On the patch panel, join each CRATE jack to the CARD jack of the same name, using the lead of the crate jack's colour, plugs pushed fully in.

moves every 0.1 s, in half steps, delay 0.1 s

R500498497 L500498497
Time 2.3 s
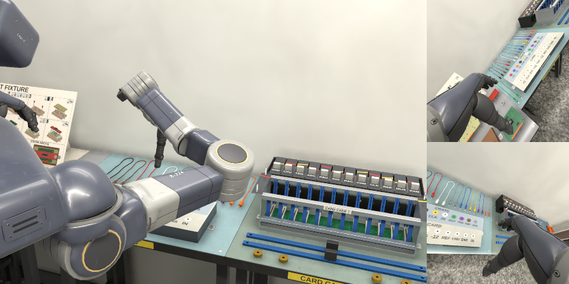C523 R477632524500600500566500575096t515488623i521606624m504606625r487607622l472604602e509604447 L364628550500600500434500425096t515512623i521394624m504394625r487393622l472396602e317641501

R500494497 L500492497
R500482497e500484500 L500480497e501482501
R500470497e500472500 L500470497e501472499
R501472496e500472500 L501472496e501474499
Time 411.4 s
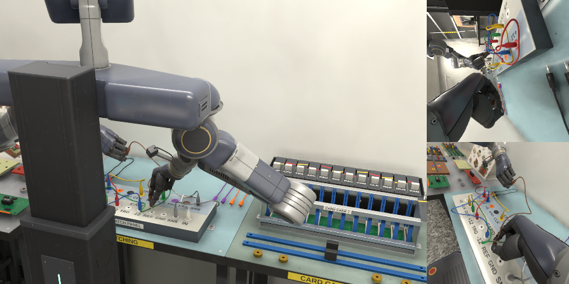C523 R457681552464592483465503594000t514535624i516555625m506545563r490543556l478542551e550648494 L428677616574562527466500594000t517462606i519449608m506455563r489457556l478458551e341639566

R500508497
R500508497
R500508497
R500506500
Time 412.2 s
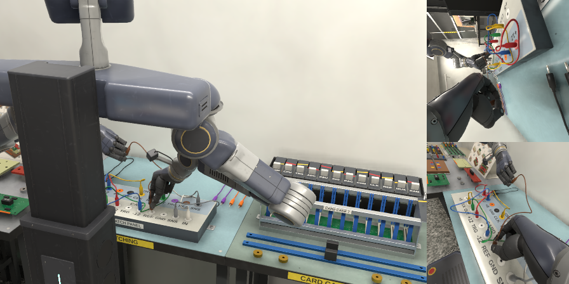C523 R457684552464592483465503594000t515535624i516554625m506545563r490543556l478542551e550649493 L428677616574562527466500594000t517462606i519449608m506455563r489457556l478458551e341639566

hold
R501506499t504535483i507468482r499500499
R501512499t505537481i508466480
R500516497t505538481i508465479
R500516497
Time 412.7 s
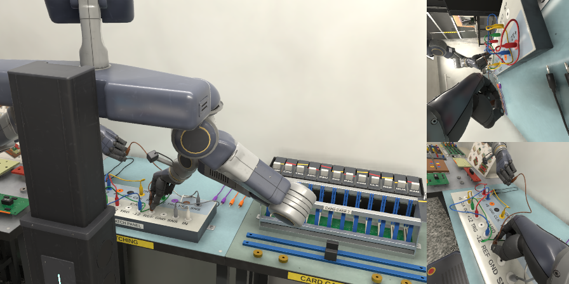C523 R457685552464592483465503594000t515535624i516555625m506545563r490543556l478542551e550649493 L428677616574562527466500594000t517462606i519449608m506455563r489457556l478458551e341639566

R501518499
R501518499m500500499
R500516497
R500518497
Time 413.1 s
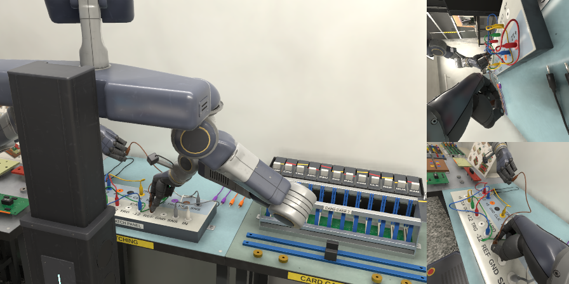C523 R457686552464592484465503594000t515535624i516554625m506545563r489543556l478542551e550649492 L428677615574562527466500594000t517462606i519449608m506455563r489457556l478458551e341639566

hold
R500518497
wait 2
R500508497499500499500t504535483i506469482m500499501r500500501
R501500499500500500500t502519492i503485492m500498504r501498503l500500502
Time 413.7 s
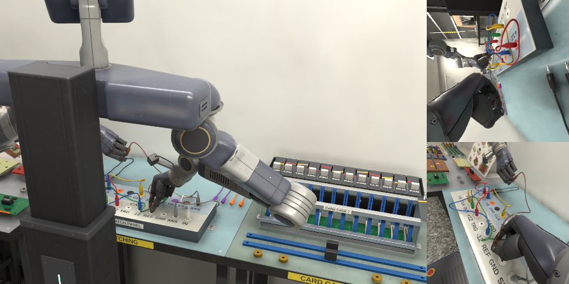C523 R457686552463592484465502594000t515535624i516554625m506545562r489543556l478542551e550649492 L428677615574562527466500594000t517462606i519449608m506455563r489457556l478458551e341639566

R500500497t500500499i499504499m500499506r500499505l501497505
Rt500493500i498511500m500499507r500498506l501497507
Rt500492500i498512500l501498506
Rt500492500i499511501m500500502r500500502
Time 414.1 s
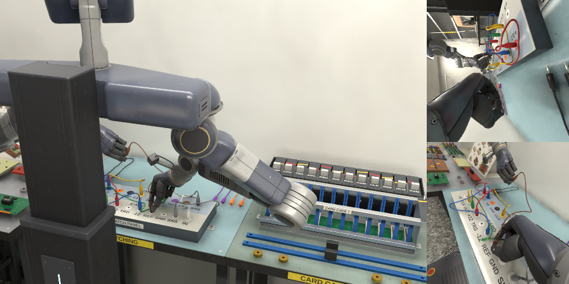C523 R457686552463592484465503594005t515532624i516560625m507544569r490541562l479539557e550649492 L428677616574562527466500594000t517462606i519449608m506455563r489457556l478458551e341639566

Rt500497500i500504500m500500502r500500502
Rm500500502r500500502l500500501
Rt500501500i500498500r500500502
R501496499m500500502r500500502
R504482499m500500502
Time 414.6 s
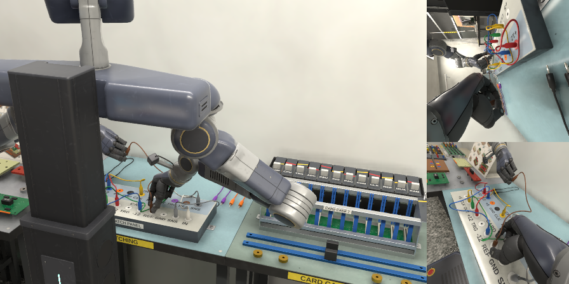C523 R457686552463592484465502594013t515527624i515567625m507543572r490541565l478539559e550649492 L428677616574562527466500594000t517462606i519449608m506455563r489457556l478458551e341639566

R510466499
R521446501
R534430506
R538424521497502503500
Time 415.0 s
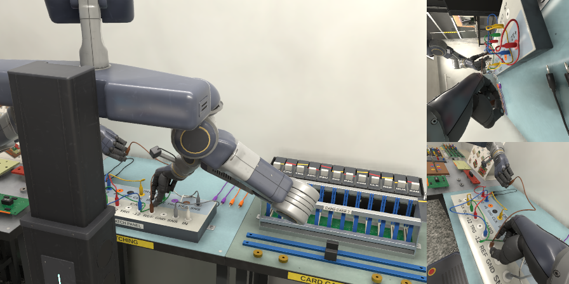C523 R460679553463592484465502594012t515527624i515566625m507543574r490541566l478539559e553646493 L428677616574562527466500594000t517462606i519449608m506455563r489457556l478458551e341639566

R531428540496504507500
R508452565493506513500e505482557
R484480586491508517500e488500576
R471496596490512518500e476512581
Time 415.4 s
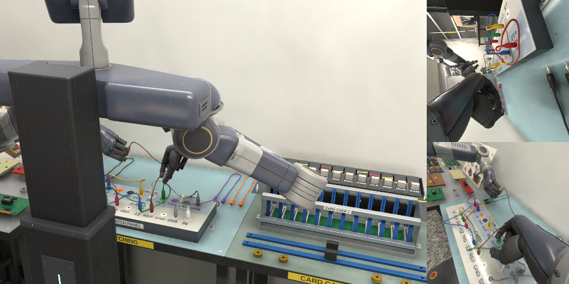C523 R466665562458589482467504594012t515527624i515566625m507543574r490541566l478539559e556639500 L428677615574562527466500594000t517462606i519449608m506455563r489457556l478458551e341639566

R467502597490512518500e470514578
R466504596490512518500e466512573
R467504595490512518500e462510569
R467504595490514518500e460508565 L500498497
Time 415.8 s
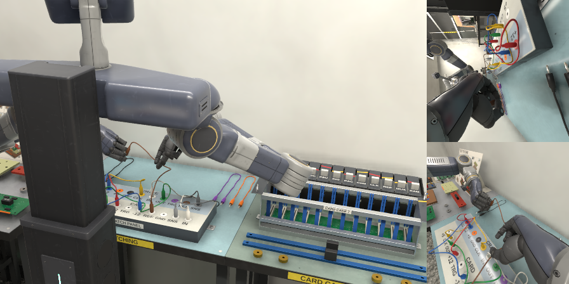C523 R458664583445581479474508596012t515527624i515566625m507543574r490541566l478539559e550641517 L428677616574562527466500594000t517462606i519449608m506455563r489457556l478458551e341639566

R467506595491514517500e459504563
R469506593491512517500e456502561
R467508589491512517500e452502556
R463516576493512516500e452504548
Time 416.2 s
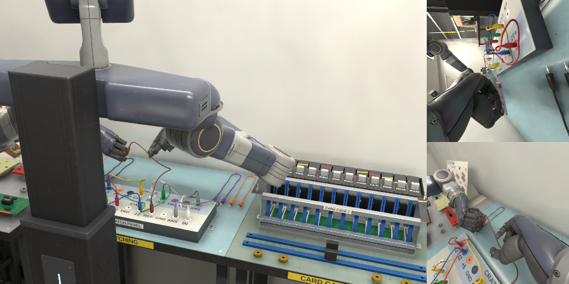C523 R450664604433571478481513597012t515527624i515566625m507543574r490541566l478539559e541641532 L427677616574562527466500594000t517462606i519449608m506455563r489457556l478458551e341639566

R459526558494510511500
R456536530497506506500
R456540507
R460524497
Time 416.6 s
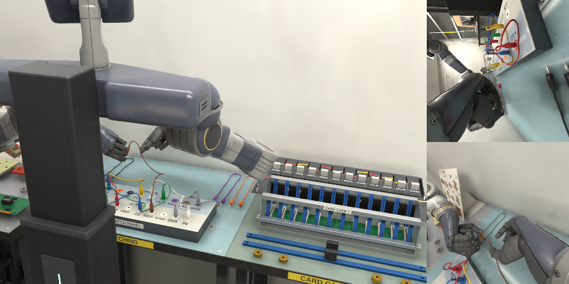C523 R441669617426563479486516598012t515527624i515566625m507543574r490541566l478539559e531643541 L427677616574562527466500594000t518462606i519449608m506455563r489457556l478458551e341639565

R462502496
R467490496
R473486496
R484490496
